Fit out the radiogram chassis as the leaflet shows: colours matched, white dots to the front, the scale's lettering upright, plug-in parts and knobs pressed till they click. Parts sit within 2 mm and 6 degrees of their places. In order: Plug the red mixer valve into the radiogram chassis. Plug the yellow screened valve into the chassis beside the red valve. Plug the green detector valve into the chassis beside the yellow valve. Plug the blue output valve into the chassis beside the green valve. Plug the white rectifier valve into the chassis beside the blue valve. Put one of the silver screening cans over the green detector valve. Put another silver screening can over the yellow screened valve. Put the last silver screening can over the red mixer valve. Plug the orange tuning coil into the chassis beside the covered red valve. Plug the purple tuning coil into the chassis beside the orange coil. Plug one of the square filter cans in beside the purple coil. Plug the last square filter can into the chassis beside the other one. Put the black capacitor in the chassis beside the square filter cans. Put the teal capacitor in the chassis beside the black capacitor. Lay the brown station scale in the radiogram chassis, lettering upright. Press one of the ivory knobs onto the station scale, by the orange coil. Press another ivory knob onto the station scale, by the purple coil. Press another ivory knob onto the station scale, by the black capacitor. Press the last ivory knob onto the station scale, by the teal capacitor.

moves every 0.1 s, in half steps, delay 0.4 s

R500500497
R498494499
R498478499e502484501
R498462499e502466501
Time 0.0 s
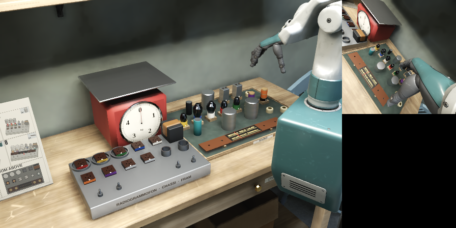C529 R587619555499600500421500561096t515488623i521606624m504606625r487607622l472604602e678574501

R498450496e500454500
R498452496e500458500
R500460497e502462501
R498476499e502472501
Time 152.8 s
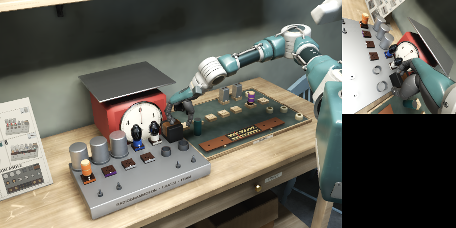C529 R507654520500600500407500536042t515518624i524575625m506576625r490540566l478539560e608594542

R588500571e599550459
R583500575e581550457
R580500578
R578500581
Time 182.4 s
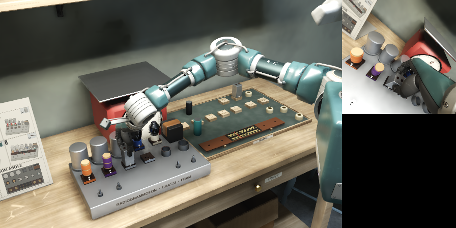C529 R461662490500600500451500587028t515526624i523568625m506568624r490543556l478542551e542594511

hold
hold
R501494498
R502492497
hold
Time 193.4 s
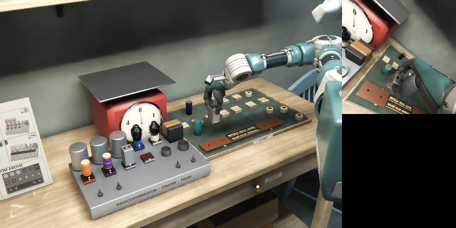C529 R535654540500600501452500588029t515525624i523569626m506569626r490542556l478542551e627601540

R408492436
R407490438499500502500
R407490438t500514497r500501500
R405490437
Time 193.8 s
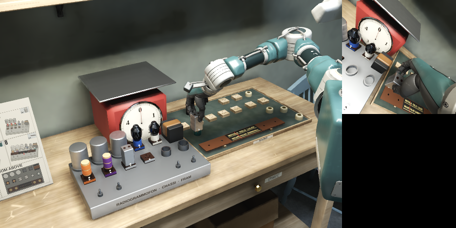C529 R517652524500600501452500588029t515525624i523569626m506569626r490542556l478542551e602594542

R405492437e397490450
R410500437e401492444
R420512443
R450530463
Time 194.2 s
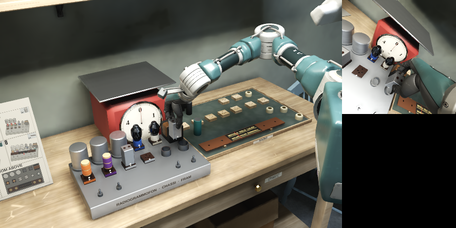C529 R498651512500600500452500588029t515525624i523569626m506569626r490542556l478542551e578591536

R480540483
R499530497
hold
hold
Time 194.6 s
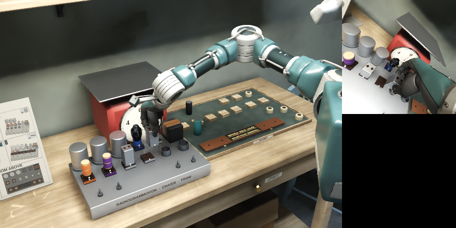C529 R479651499501600500452501588029t515525624i523569625m506569626r490543556l478542551e558589525

hold
hold
hold
R501498498
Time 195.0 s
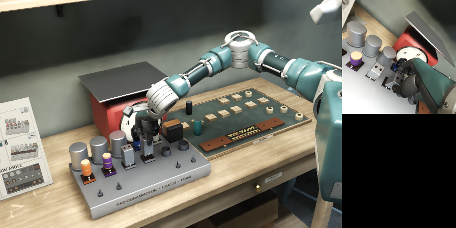C529 R476657498500600500452500588029t515525624i523569625m506569626r490543556l478542551e555592524

R502498501
hold
hold
hold
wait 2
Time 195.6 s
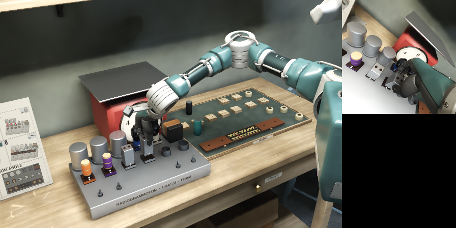C529 R476657498500600500452500588029t515525624i523569625m506569626r490543556l478542551e555592524

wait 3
R501506498503502499500
R500514500
R498520499503500499500
R501518498
hold
hold
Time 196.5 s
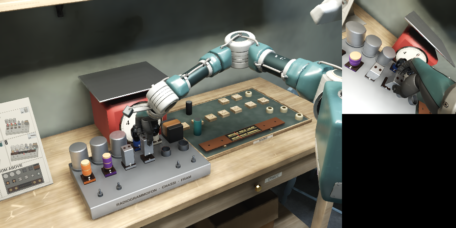C529 R476658498500600501453500588029t515525624i523569625m506569626r490543556l478542551e555593524

hold
R500504496t502523493i499488496m500487495l500499501
R500512496t504535486i498482493m500482492r500500501
R500516496t504537485i498481493m500481492
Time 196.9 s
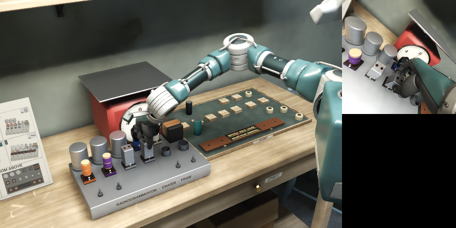C529 R476661499500600501453499588029t515525624i523569625m506569626r490543556l478542551e554594523

R502520497t504537485r499500500l501500500
R502526497
R502530497
R502530497t504537485i498483495r500500499
R502526497e498506499
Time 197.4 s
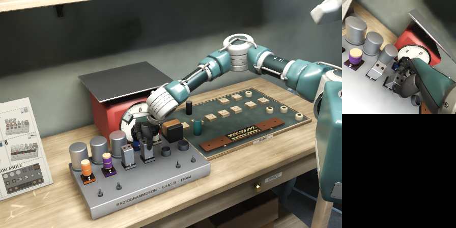C529 R476662498500600501453499588028t515525624i523568625m507568625r490543557l478541551e554595523

R504518498e500502500
R504510498e502498501
R504508498
R502508497
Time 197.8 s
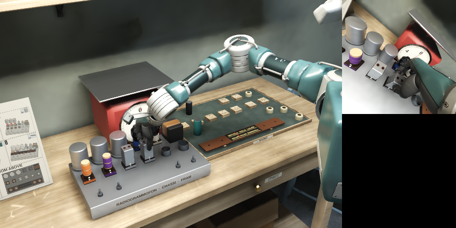C529 R476662498499600501453498588027t515525624i523568624m507568625r489543556l478541551e553596523

hold
hold
R502500497
R502494497
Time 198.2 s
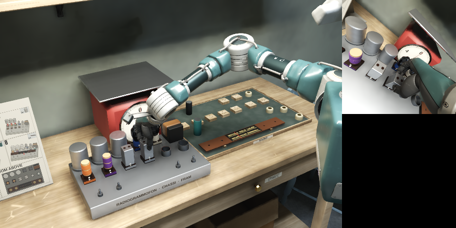C529 R476662498500600501453499588028t515525624i523568625m508568625r490543556l478541551e554595523

R501492498
hold
R502494497
hold
hold
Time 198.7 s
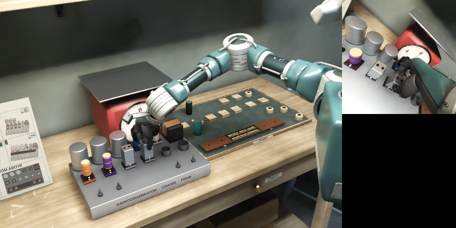C529 R476662498501600501453499588028t515525624i523568625m508568625r490543556l478541551e554594523

R502498497
R502504497t503529490i499486496m498485494
Rt501510498i500495499m499495499
Rt500499500i500501500m500501500
Rt500499500m501501500
Rt500499500i499502500m501502500
Rt500498500i500502500m500502500
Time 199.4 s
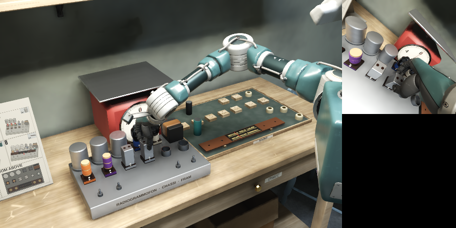C529 R476662498500600501453499588028t515525624i523568625m507568625r490543556l478541551e554594523

Rt500494500i500506500m500505500r500499501l500499501
R501500498t500493500i500508500m499506500r500500503l501498503
Rt500495500i500505500r500499504l500498505
Rt500499500i500501500m499502500r500498507
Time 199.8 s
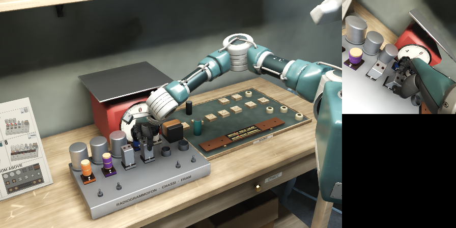C529 R476662498500600501453499588033t515523624i523571625m508571626r490543556l478541551e554595523

R502494497
R503466499r500499504l501500502
R510440506t500501500i500498500m500499500r500500503l501500504
R538442530500498500500t500501500l501500502e544470528
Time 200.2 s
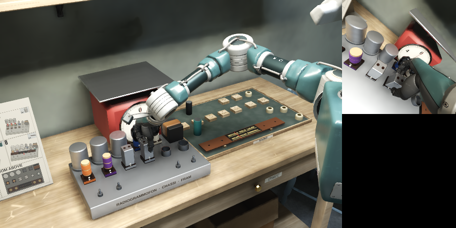C529 R476662498500600501453499588046t515516624i523577625m507577626r490542560l478539555e554595523

R571466554500496500500l500500502
R589490569500496500500
R592502573500496500500
R592510573499496497500
